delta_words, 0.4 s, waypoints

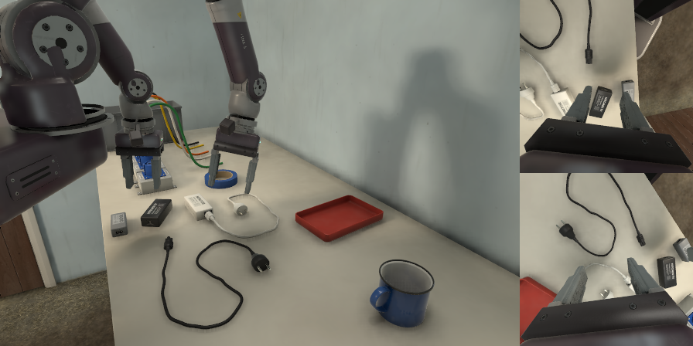R -73 312 696, -21 95 -21, -98 -19 11, 74. L -280 315 719, -6 100 -3, -99 -6 -8, 52. Camera 465, -1 38 93, 100 1 0

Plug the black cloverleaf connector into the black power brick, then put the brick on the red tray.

R left 71 down 52 away 85 tipnear 4 ccw 2 tipright 2 L right 54 down 93 near 58 tipaway 1 ccw 7 tipright 3 close 4
